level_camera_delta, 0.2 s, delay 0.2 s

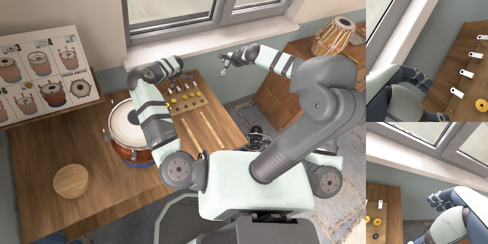R 281 692 769, -23 97 5, 22 0 97, 81, tips 13 -10 103, 17 89 104, 3 90 105, -11 90 102. L 47 837 786, 1 100 -1, 15 -2 -99, 47, tips 13 -9 105, 20 -69 105, 5 -69 105, -8 -34 56. Base. Camera 1012, 11 83 54, 99 -13 0

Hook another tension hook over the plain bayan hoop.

R500500500t500500500i500500500 L503562536501465502501t500500500i500500500m500500500r500500500 B500500500
